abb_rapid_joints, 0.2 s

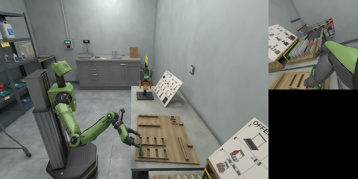R joints 36 53 93 -84 115, 585 -606 967, 83 -27 -49, -30 -95 2, 50, tips 15 2 124, 15 91 125, 6 43 74, -10 40 66. Torso joints 489. Base. Camera 422 -1191 1579, 21 89 -42, 98 -22 1
MoveAbsJ [36.4,53.2,93.4,-84.3,114.6], vmax, fine, tool0;
g_MoveTo 50.3;
Set_thumb [15.2,1.9,124.3];
Set_index [15.1,90.8,125.4];
Set_middle [5.9,43.5,74.3];
Set_ring [-9.9,40.5,65.9];
Set_torso [488.9];
Set_base [0.0,0.0,0.0];

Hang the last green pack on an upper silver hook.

MoveAbsJ [36.4,53.1,93.3,-84.3,114.6], vmax, fine, tool0;
g_MoveTo 50.4;
Set_middle [5.7,43.8,74.3];
Set_ring [-9.9,40.6,65.4];
Set_base [-0.1,0.0,0.0];
